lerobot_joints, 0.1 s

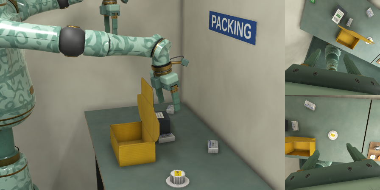R joints 83 11 -96 36 115 -80 23, 643 -162 334, 19 9 -98, 42 -91 0, 88. L joints 98 53 -81 94 143 -131 111, 459 310 524, 0 0 -100, 37 -93 0, 74. Torso joints 549. Base. Camera 436 -1387 782, 9 94 -32, 99 -10 -2
{"right_j1.pos": 83.5, "right_j2.pos": 11.1, "right_j3.pos": -95.7, "right_j4.pos": 35.6, "right_j5.pos": 114.6, "right_j6.pos": -80.3, "right_j7.pos": 22.7, "right_grip.pos": 80, "left_j1.pos": 98.0, "left_j2.pos": 53.5, "left_j3.pos": -81.4, "left_j4.pos": 94.4, "left_j5.pos": 143.3, "left_j6.pos": -130.9, "left_j7.pos": 111.3, "left_grip.pos": 67, "t1.pos": 549.1, "forward.pos": 0.0, "left.pos": 0.0, "turn_left.pos": 0.0}

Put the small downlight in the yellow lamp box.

{"right_j1.pos": 83.4, "right_j2.pos": 10.6, "right_j3.pos": -95.6, "right_j4.pos": 34.6, "right_j5.pos": 114.8, "right_j6.pos": -80.4, "right_j7.pos": 22.2, "right_grip.pos": 80, "left_j1.pos": 97.9, "left_j2.pos": 53.4, "left_j3.pos": -81.4, "left_j4.pos": 94.0, "left_j5.pos": 143.3, "left_j6.pos": -130.9, "left_j7.pos": 111.1, "left_grip.pos": 67, "t1.pos": 549.1, "forward.pos": 20.3, "left.pos": 50.0, "turn_left.pos": -4.3}
